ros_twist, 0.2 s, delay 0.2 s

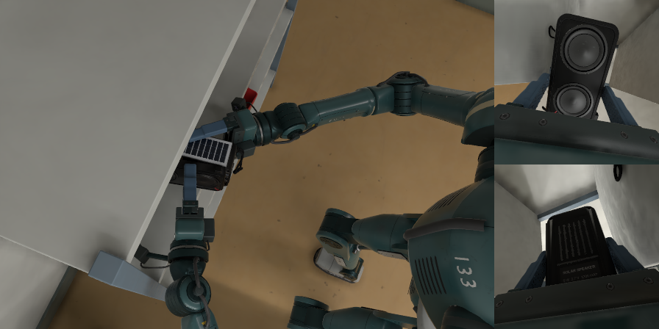R 568 -32 987, 73 68 10, -2 17 -99, 88. L 546 35 997, 40 -90 -16, 0 -17 98, 84. Camera 427 239 1805, 4 -33 -94, -93 -37 9

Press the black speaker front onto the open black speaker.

right_twist: {linear: {x: 0.006, y: 0.012, z: 0.000}, angular: {x: 0.00, y: -0.04, z: 0.16}}
right_gripper: {position: 0.078}
left_twist: {linear: {x: -0.001, y: 0.003, z: -0.001}, angular: {x: 0.00, y: 0.00, z: 0.00}}
left_gripper: {position: 0.074}
